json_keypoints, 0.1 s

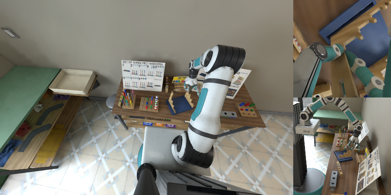R 578 -141 146, -23 -13 -96, -43 90 -2, 1, tips 0 -10 147, 100 -33 140, 4 7 146, -4 6 146, -89 -29 145. Base. Camera 11 193 902, 51 5 -86, 10 -99 0
{"arm": {"points": [605.4, -124.9, 261.5, 582.5, -150.1, 145.9, 573.7, -131.4, 145.5], "thumb": [0.0, -9.9, 146.9], "index": [100.5, -32.5, 139.7], "middle": [3.9, 6.7, 146.4], "ring": [-4.1, 6.2, 145.7], "little": [-89.2, -29.1, 144.8]}, "base": [0.0, 0.0, 0.000]}

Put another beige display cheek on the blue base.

{"arm": {"points": [604.6, -123.9, 259.6, 582.5, -149.6, 144.1, 574.0, -131.6, 143.4], "thumb": [0.0, 7.0, 136.2], "index": [100.3, -32.4, 140.0], "middle": [-5.1, -6.7, 136.0], "ring": [3.2, -6.8, 137.3], "little": [-89.0, -28.9, 144.9]}}
